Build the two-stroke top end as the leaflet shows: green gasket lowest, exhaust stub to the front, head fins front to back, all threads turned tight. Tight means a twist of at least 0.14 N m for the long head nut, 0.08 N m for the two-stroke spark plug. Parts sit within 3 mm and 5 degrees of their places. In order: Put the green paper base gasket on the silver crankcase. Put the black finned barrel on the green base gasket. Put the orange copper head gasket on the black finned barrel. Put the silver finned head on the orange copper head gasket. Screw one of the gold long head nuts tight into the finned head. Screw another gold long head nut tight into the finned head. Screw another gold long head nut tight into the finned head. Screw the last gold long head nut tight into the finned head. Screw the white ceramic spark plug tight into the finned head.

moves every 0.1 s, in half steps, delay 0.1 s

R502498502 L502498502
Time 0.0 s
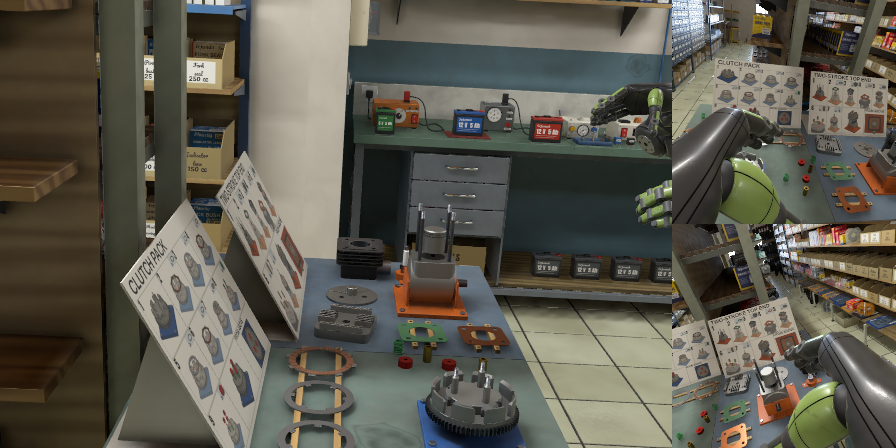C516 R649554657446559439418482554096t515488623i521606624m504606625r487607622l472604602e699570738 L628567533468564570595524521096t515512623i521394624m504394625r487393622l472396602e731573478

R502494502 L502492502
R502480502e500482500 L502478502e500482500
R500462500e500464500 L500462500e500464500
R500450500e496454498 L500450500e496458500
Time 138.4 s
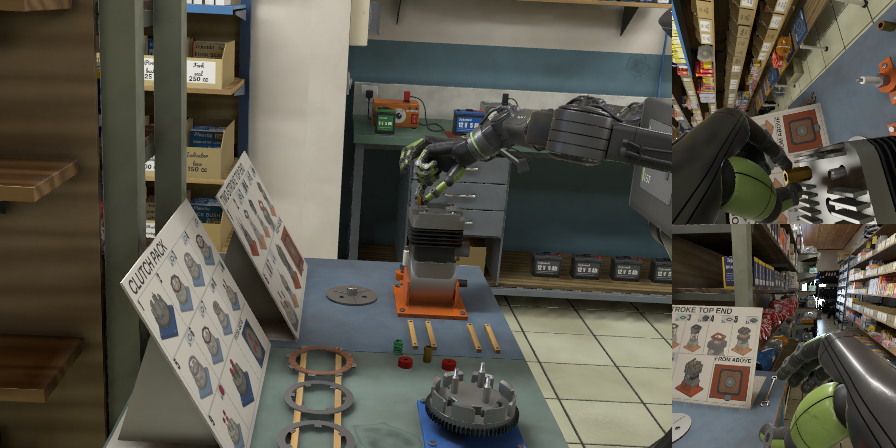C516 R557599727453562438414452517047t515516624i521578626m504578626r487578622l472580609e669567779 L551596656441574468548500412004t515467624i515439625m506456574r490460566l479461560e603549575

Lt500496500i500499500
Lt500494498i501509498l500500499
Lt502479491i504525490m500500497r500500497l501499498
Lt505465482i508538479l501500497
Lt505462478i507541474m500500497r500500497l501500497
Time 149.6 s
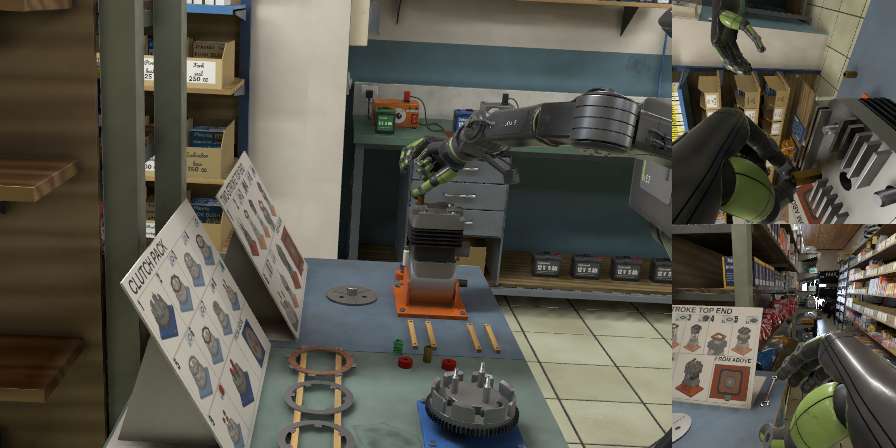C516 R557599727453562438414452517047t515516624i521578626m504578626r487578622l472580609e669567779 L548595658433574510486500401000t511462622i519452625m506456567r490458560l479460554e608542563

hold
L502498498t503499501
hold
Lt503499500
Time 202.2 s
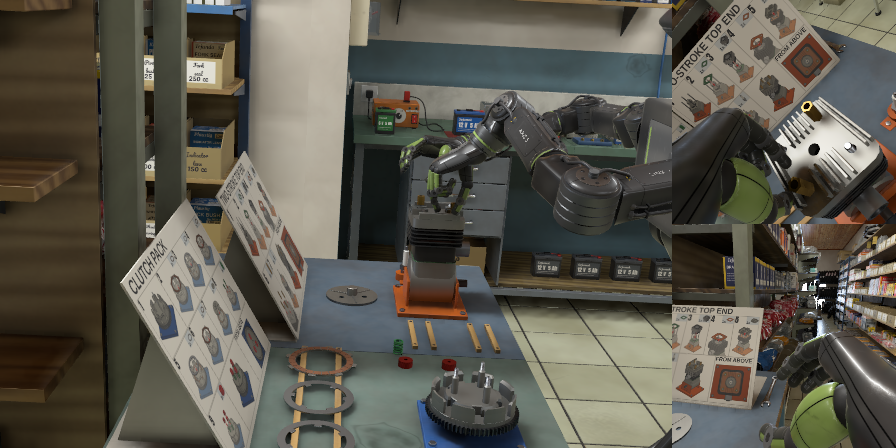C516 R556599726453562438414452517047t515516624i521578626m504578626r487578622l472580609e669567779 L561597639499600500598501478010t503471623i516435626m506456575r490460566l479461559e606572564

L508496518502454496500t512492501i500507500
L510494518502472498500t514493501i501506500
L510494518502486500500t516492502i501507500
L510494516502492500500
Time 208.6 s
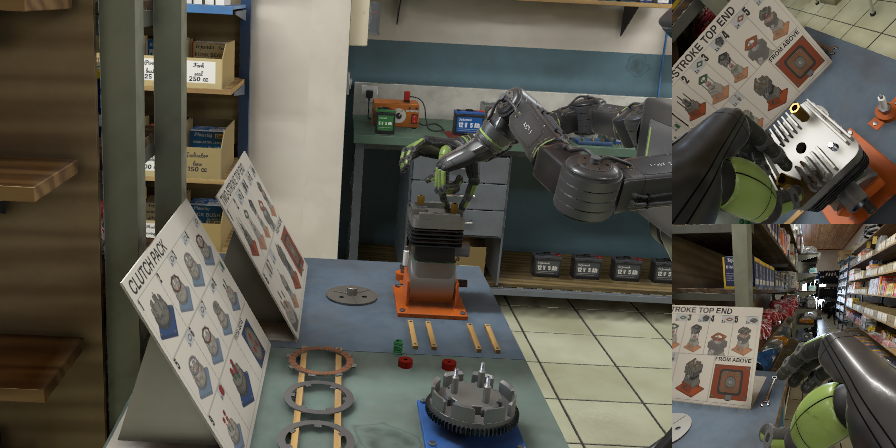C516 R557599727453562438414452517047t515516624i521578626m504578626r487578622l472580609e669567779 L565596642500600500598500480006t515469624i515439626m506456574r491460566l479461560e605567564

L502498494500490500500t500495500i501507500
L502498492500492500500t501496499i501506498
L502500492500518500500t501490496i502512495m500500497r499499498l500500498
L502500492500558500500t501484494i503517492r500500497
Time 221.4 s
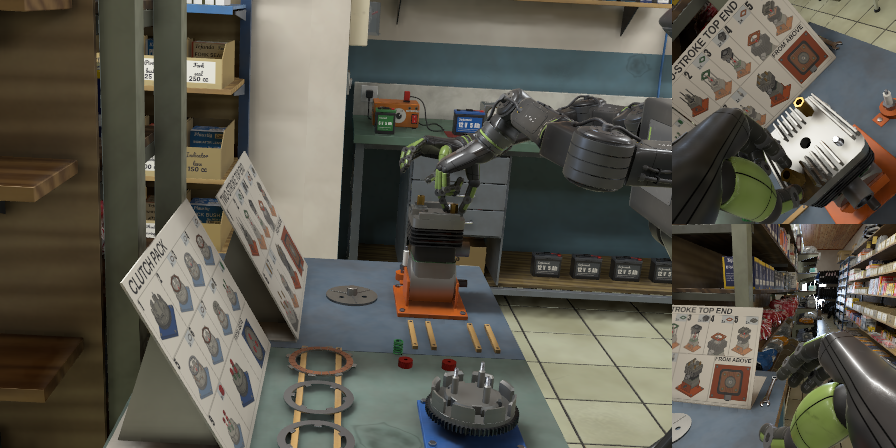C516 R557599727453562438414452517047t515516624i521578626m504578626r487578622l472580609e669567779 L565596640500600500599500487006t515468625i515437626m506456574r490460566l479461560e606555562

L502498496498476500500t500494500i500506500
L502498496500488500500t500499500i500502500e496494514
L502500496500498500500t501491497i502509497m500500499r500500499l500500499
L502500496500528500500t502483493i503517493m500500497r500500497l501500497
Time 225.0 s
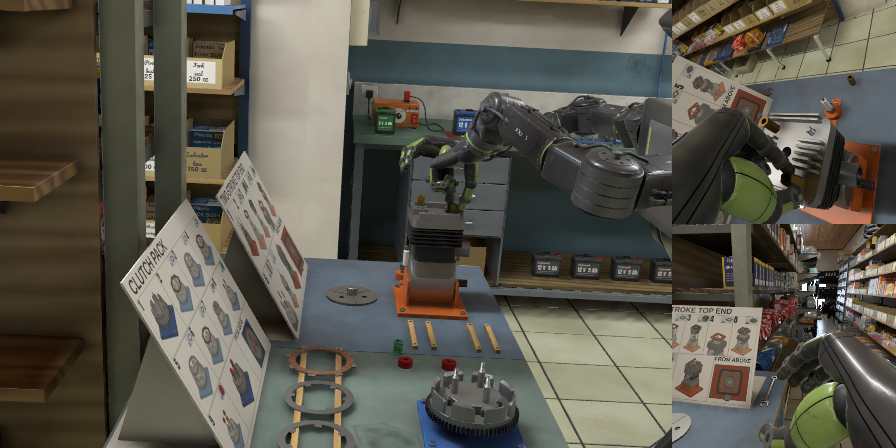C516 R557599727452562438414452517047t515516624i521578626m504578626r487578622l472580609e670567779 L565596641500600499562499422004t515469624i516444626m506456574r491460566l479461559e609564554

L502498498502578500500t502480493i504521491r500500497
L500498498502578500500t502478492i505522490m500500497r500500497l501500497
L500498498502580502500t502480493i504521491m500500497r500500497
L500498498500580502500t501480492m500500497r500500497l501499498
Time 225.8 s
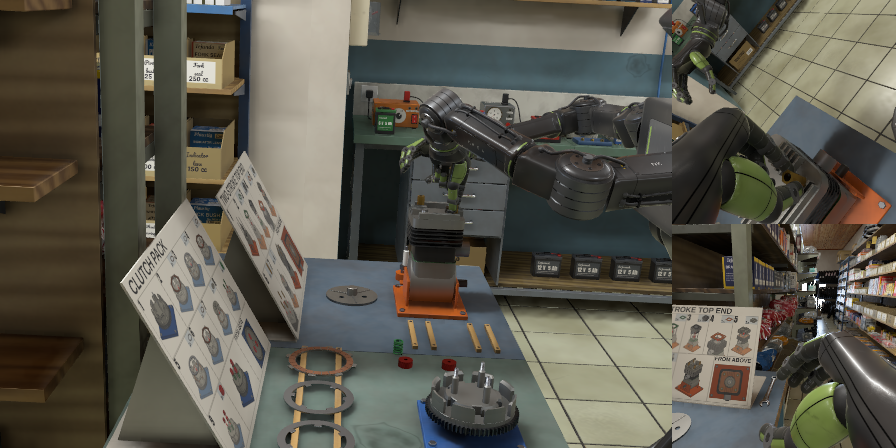C516 R557599727453562438414452517047t515516624i521578626m504578626r487578622l472580609e669567779 L565596641500600501462501408002t517467624i516444626m506456569r490460561l479460554e603568570

L500500496498502502500t499504499i499496499
L502498498498468500500t499504500i499491500m500500502r500500502l500500502e508494472
L502498496498432500500t499503500m500501503r500500503l500500503
L504498494500418502500r500500503
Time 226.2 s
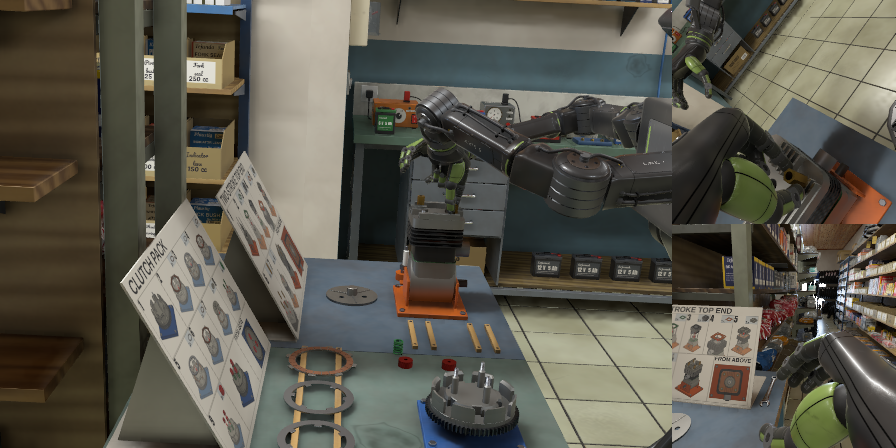C516 R556599727453562438414452517047t515516624i521578626m504578626r487578622l472580609e669567779 L564596641500600500465500406008t516470624i516440625m507456571r491460562l479461556e604567569

L506498496500424502500i500499500l500500502
L504498500502452500500m500500501
hold
Lr500500501
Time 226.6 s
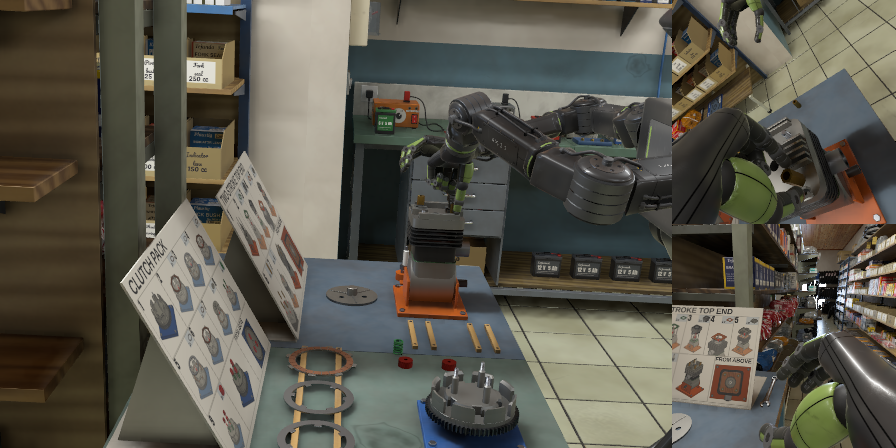C516 R557599726452562438414452517047t515516624i521578626m504578626r487578622l472580609e669567779 L565596641499600499515500401011t516472624i515435625m507457574r491460565l479461559e608567558

hold
Lt500497500i500502500
Lt500492498i501507498m499500498r499499498l500500498
Lt499500500i499500500m499500500r499500500l500501500
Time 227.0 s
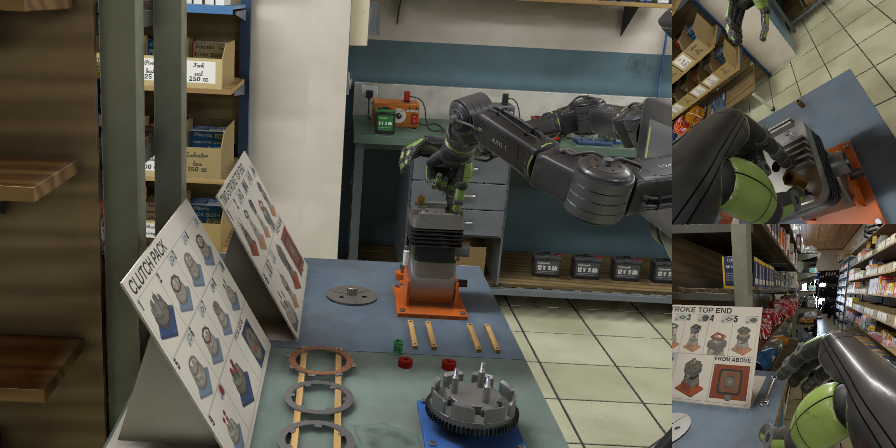C516 R556599727453562438414452517047t515516624i521578626m504578626r487578622l472580609e669567779 L564596641500600500516500401010t516471624i516435625m507457574r491460566l479461559e608567557

Lt499503501i499497501l500500501
L504498498498496506500t500507501i499493501r500500501
L506498498496488516500
L508498498494482524500t500503500
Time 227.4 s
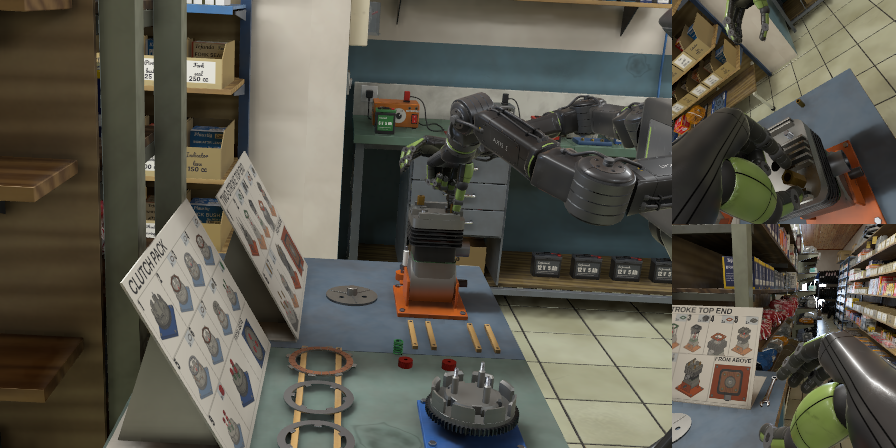C516 R557599727453562438414452517047t515516624i521578626m504578626r487578622l472580609e669567779 L564596641498600499517500402011t515472624i515435625m506457574r490460566l478461560e608567557

L510498498492478526500
L510498498492478526500
L508498498492480528500
L508498500490480528500
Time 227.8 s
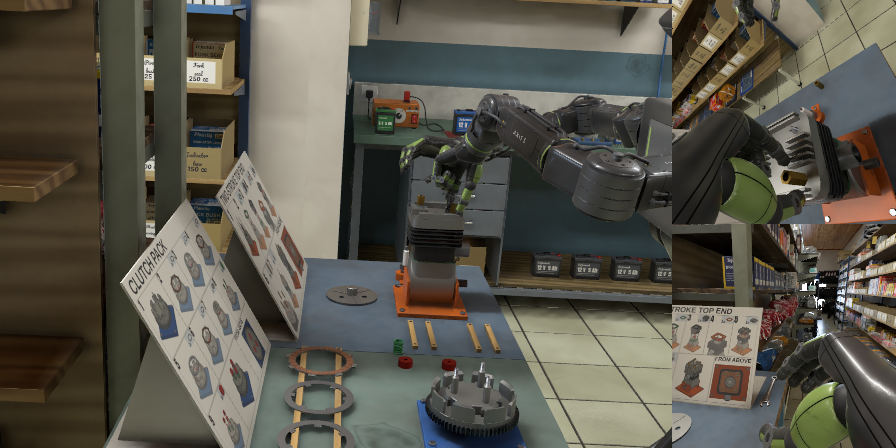C516 R557599727453562438414452517047t515516624i521578626m504578626r487578622l472580609e669567779 L565596641481598493532499405015t515475624i515432625m506457574r490460566l478461560e610564553

L506498500488478526500e494480510
L506498502488478524500
L506500502486480524500
L506500502486480524500
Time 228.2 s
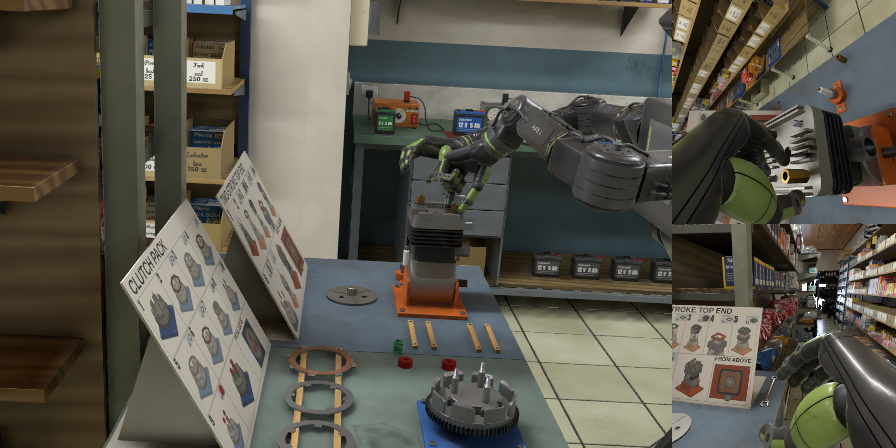C516 R557599727453562438414452517047t515516624i521578626m504578626r487578622l472580609e669567779 L565596641464591481546499411015t515475624i515432625m506457574r490460566l479461560e609561555

L506500502484480524500
L504500502484480524500
L504502504484478522500
L504502502486482518500
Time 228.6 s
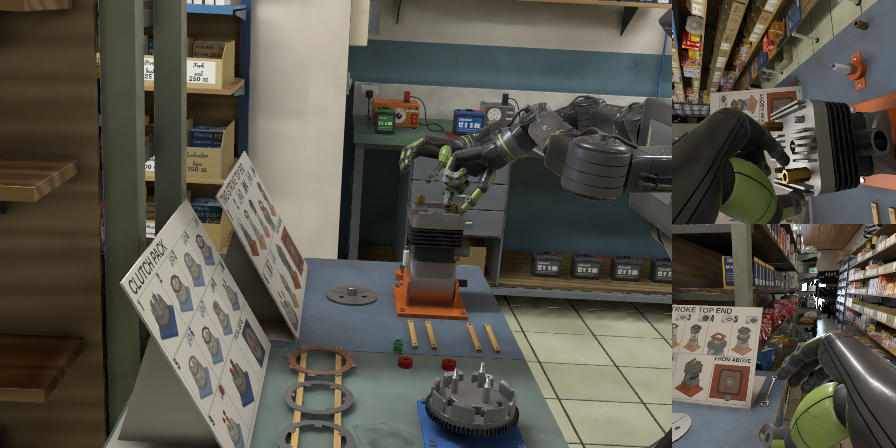C516 R557599727453562438414452517047t515516624i521578626m504578626r487578622l472580609e669567779 L566596641453581465559499419015t515475624i515432625m506457574r490460566l479461560e606559562

hold
hold
hold
L502496498500500500500
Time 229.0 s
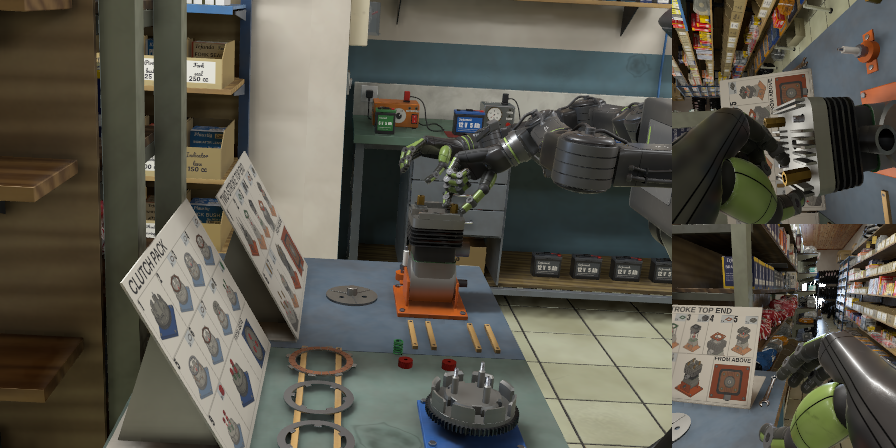C516 R557599727453562438414452517047t515516624i521578626m504578626r487578622l472580609e669567779 L566596641450574456566500425015t515475624i515432625m506457574r490460566l479461560e604558567

Lt500494500i500504500
L500498498500498502500
L500498496500502502500t500495500i500504500
L504498496500516500500t500496500i500504500
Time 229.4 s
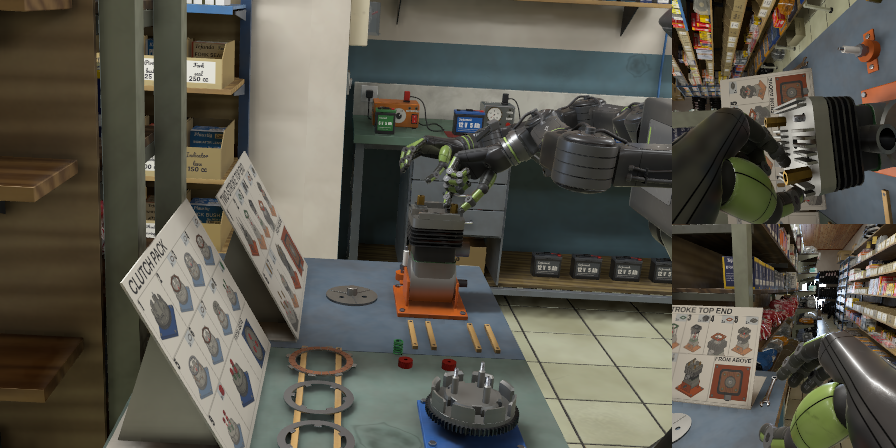C516 R557599727453562438414452517047t515516624i521578626m504578626r487578622l472580609e669567779 L565596641450574456566500425010t515470624i515435625m506457574r490460566l479461560e604558568

L506498494500528500500t500496500i500504500
L506498492500532500500t500496500i500505500
L504498492502534500500t500496500i501505500e520498456
L504498494502534500500t500499500i500502500
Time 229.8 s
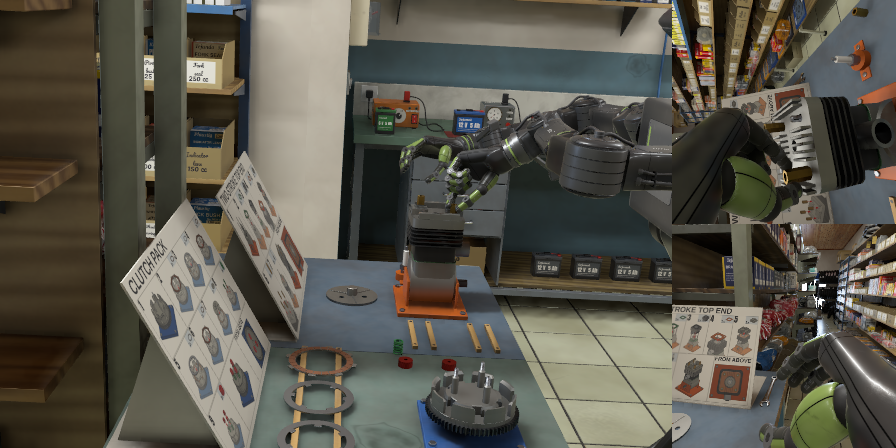C516 R557599727453562438414452517047t515516624i521578626m504578626r487578622l472580609e669567779 L566596641443574464553500415003t515466624i515439626m506457574r490460566l479461560e606559561

L502498494500532500500t501486495i502514495m500500499r500500499l500500499
L502500494500532500500t503470486i506529485m500500497r500500497l501500497
L504498494500534500500t505459476i509539475
L504498494500534500500m500500497r500500497l501500497
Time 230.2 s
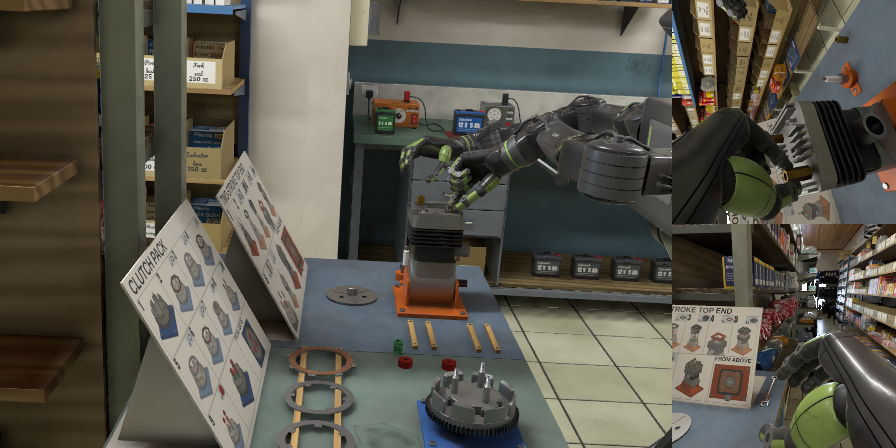C516 R557599727453562438414452517047t515516624i521578626m504578626r487578622l472580609e669567779 L566596641436574479530500405000t516464624i516442625m506457573r490460565l479461559e611559552

L504498494502532500500m500500497r500500497
L504498494502532500500t505461477i509538476m500500497l500500498
L504498496500530500500i509539476m500500497r500500497l500500498
L504498496500528498500
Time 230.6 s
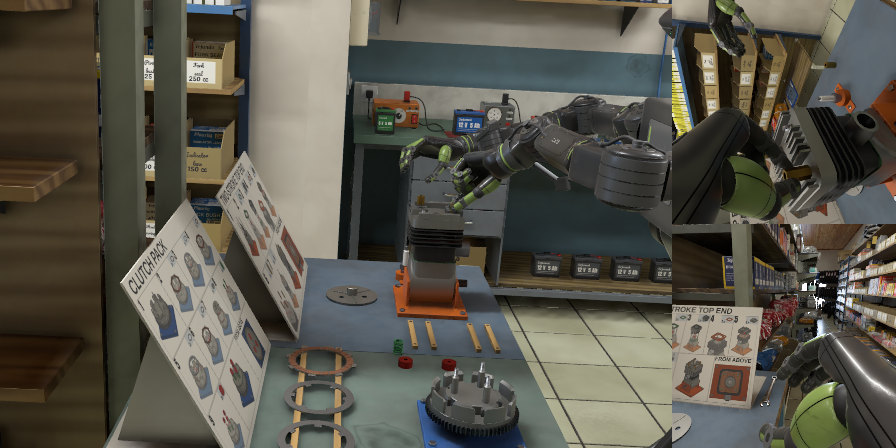C516 R557599727453562438414452517047t515516624i521578626m504578626r487578622l472580609e669567779 L566596640433574496506500400000t516462624i516442625m506456569r490460561l479461556e615559545

L504498496500524498500m500500497r500499497l500499498
L504498496500522500500
L504498496500522500500m500500497r500499498l500499498
L504498496500520500500e506492494
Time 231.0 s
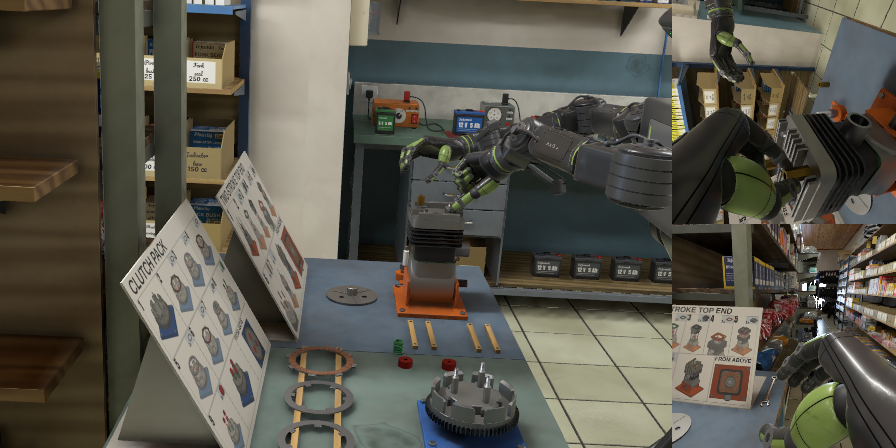C516 R556599727453562438414452517047t515516624i521578626m504578626r487578622l472580609e669567779 L566596640433574508488500401000t516463624i516442625m506456566r490459558l479460553e618557541

L504498496500520500500m500499498r500499499l500499498
L504498496500520500500
L504498496500518500500
L504498496500518500500r499499499
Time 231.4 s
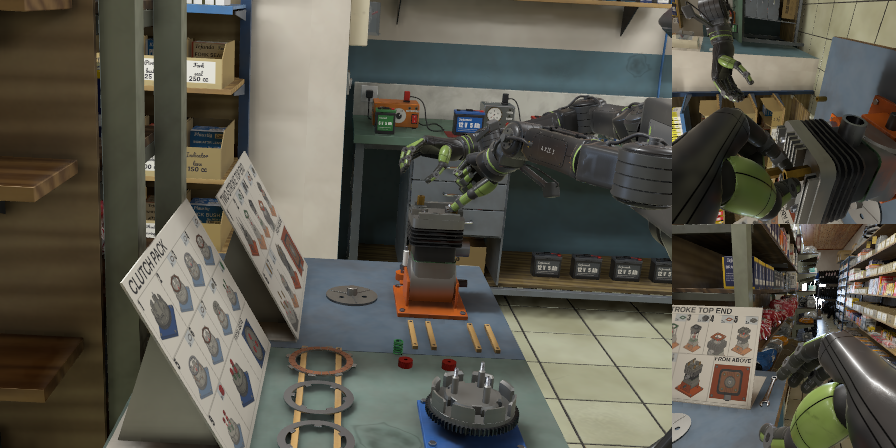C516 R557599727453562438414452517047t515516624i521578626m504578626r487578622l472580609e669567779 L565596640435574518473500404000t516462624i516441625m506455563r490458557l478459551e619557540

L504498496500520500500
L504498496500520500500
L504498496500520500500
L504498496500522500500
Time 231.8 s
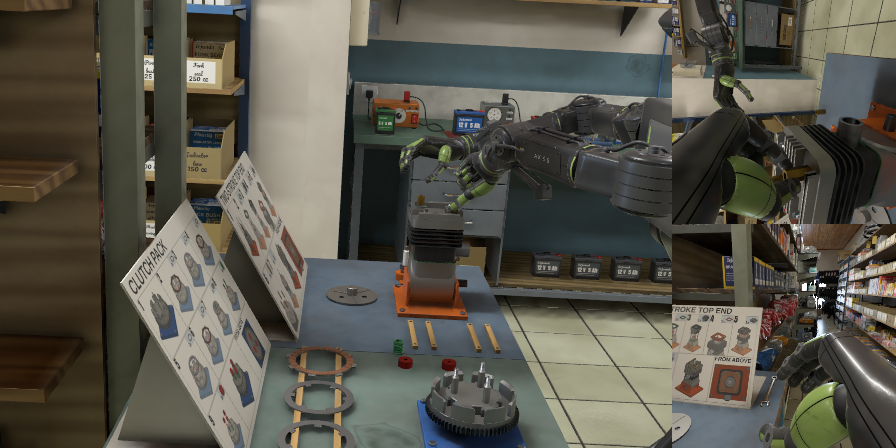C516 R556599727453562438414452517047t515516624i521578626m504578626r487578622l472580609e669567779 L565596640438574527460500408000t516462624i516441625m506455563r490458556l478458551e619560540

L504498496500524500500e494512508
L504498496500524500500
L504498496500520500500
L506498498498512500500
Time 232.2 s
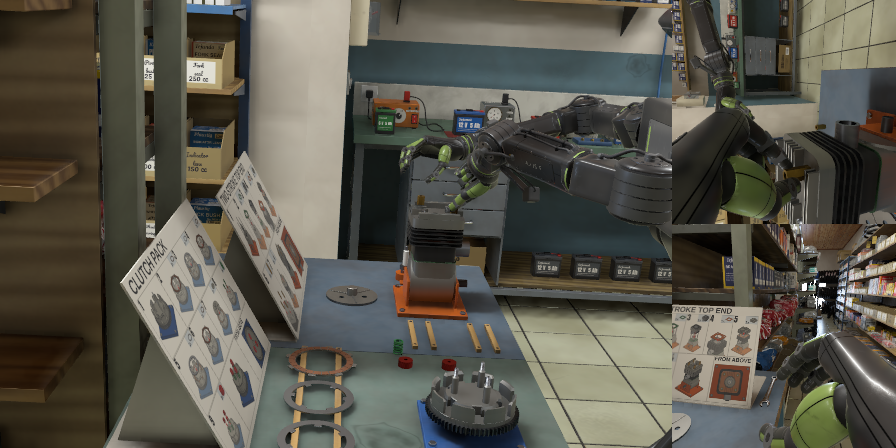C516 R556599727453562438414452517047t515516624i521578626m504578626r487578622l472580609e670567779 L565596640443574536447500415000t516462624i516441625m506455563r489458556l478458551e618563541

L506498498
hold
hold
L506498498500506500500
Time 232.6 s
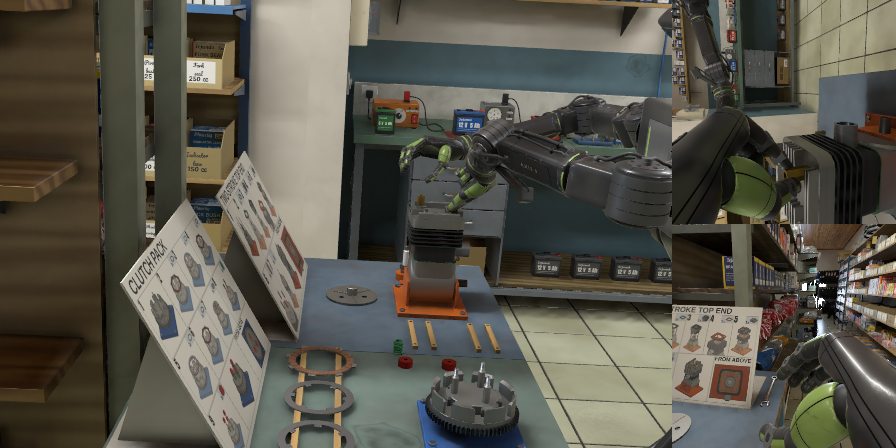C516 R556599727453562438414452517047t515516624i521578626m504578626r487578622l472580609e670567779 L565596640445574539441500419000t516462624i516441625m506455563r489458556l478458551e618564541

L504498496500512500500
L504498496500516500500
L504498496500516500500
L504498496500514500500
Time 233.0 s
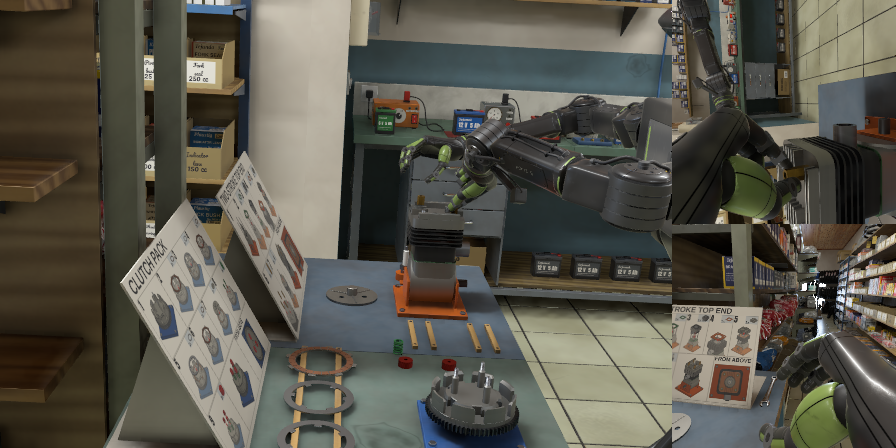C516 R556599727453562438414452517047t515516624i521578626m504578626r487578622l472580609e670567779 L565596640449574544435500424000t516462623i516441625m506455563r489458556l478458551e617565542

L506498496500514500500
Lt504462478i509540474r500499500
L506498498
hold
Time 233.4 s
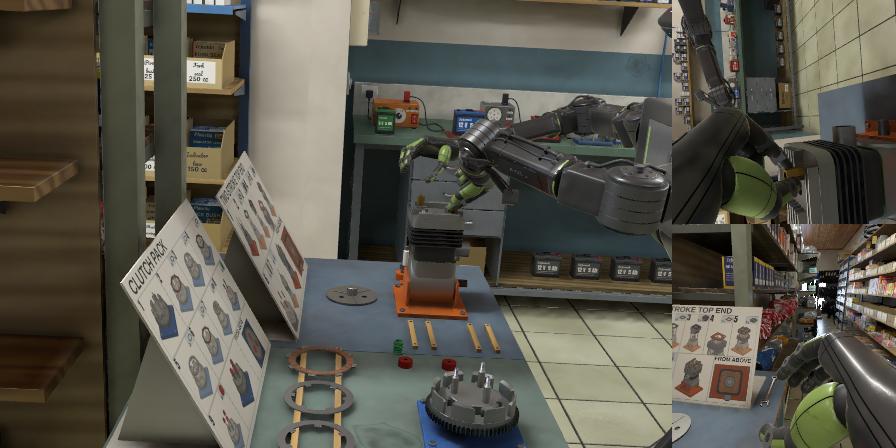C516 R556599727453562438414452517047t515516624i521578626m504578626r487578622l472580609e670567779 L565596640452573548430500429000t517462623i516441625m506455563r490457556l478458551e616567544

hold
L504498498500500500500
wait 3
Lt501476489i505526487
Lt500496499i501505499
Lt500502500i500498500
Lt500503500i499496500
Lt500508500i499492500m500500502r500501501l500501501
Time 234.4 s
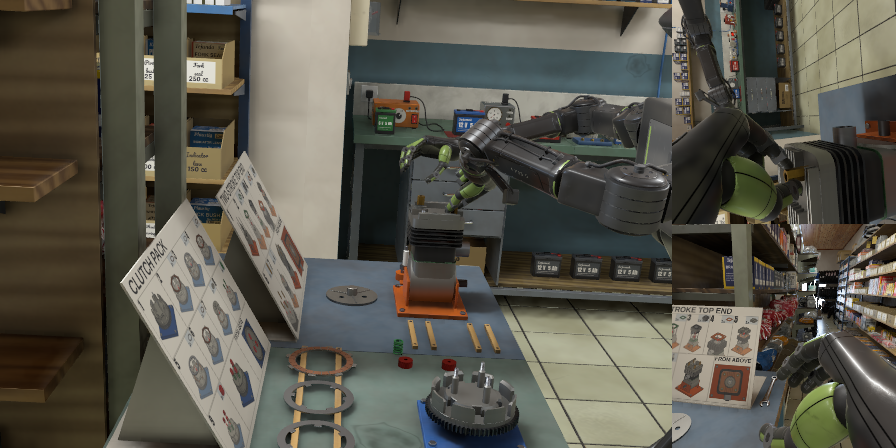C516 R557599727453562438414452517047t515516624i521578626m504578626r487578622l472580609e670567779 L565596640452573548430500429003t517465624i516439626m506455563r490457556l478458551e616567544

Lt499510500i499491500m500499504r500500503
Li500496500m500501506r500501504l500501504
Lt499503500m500501503
Lm500502505r500503504l501501506
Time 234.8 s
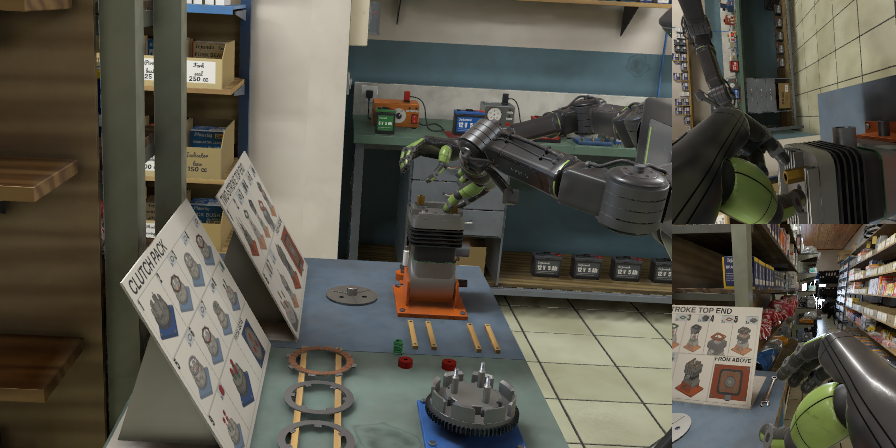C516 R557599727453562438414452517047t515516624i521578626m504578626r487578622l472580609e669567779 L565596640452573548430500429016t516475624i515431625m506456568r490458560l478460553e616567544

Lm500501505r500502504l501500503
Lm500500505l500500503
Lr500500502l500500502
Lr500500502
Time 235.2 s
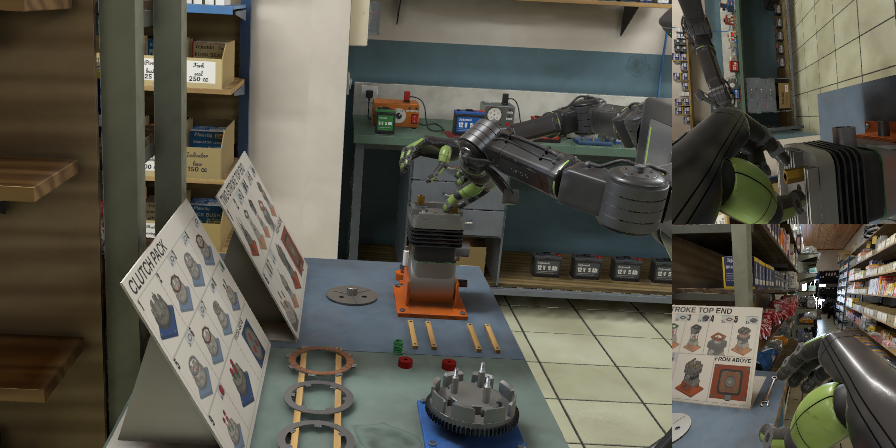C516 R557599727453562438414452517047t515516624i521578626m504578626r487578622l472580609e669567779 L565596640452574548430500429015t515475624i515432625m506457574r490460564l478460558e616567544

Lr500500502
hold
L502498498500496500500
L504498500496488498500
L506500502496480498500
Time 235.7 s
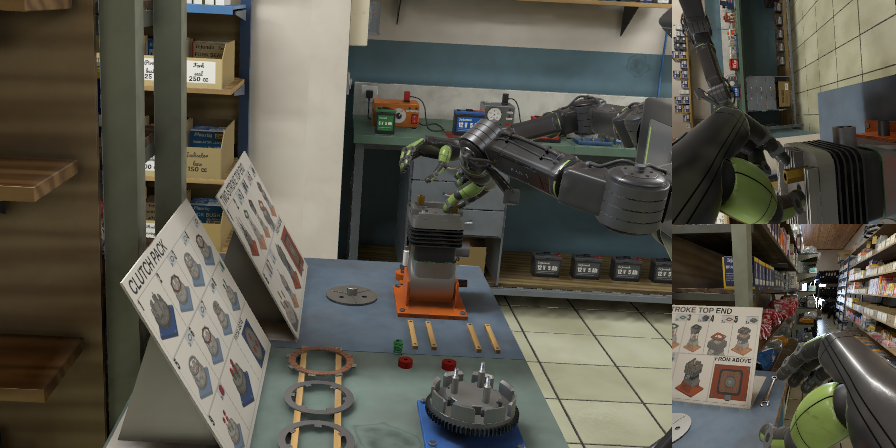C516 R557599727453562438414452517047t515516624i521578626m504578626r487578622l472580609e669567779 L565596640451574547431500427015t515475624i515432625m506457574r490460566l478460559e616567544

L508498502498478500500
L506498500500476500500
L504498500500476500500
L504498500500480500500
